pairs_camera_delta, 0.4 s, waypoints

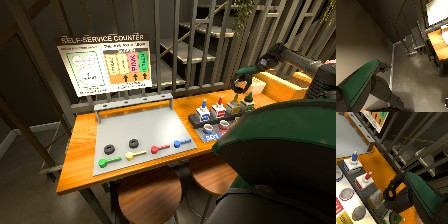R 363 -116 740, 0 80 59, -64 -46 61, 35, tips 15 21 124, 24 71 125, 6 71 125, -10 42 56, -22 42 51. L -492 61 -111, -1 81 59, 71 42 -57, 96, tips 15 12 123, 21 -106 124, 4 -106 125, -13 -107 122, -28 -104 102. Base. Head -45 36. Camera 524, 1 -81 -59

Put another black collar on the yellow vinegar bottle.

R: position x=+0 y=+12 z=+8 rotation rx=+0.0 ry=-0.3 rz=+0.4 grip=-15 thumb thumb_x=+1 thumb_y=+14 thumb_z=-3 index index_x=-1 index_y=-6 index_z=-1 middle middle_x=+0 middle_y=-8 middle_z=-2 ring ring_x=+0 ring_y=-1 ring_z=+1 little little_x=+1 little_y=+0 little_z=+0 | L: position x=+0 y=+0 z=+0 | base forward=+0 left=+0 turn_left=+0.0
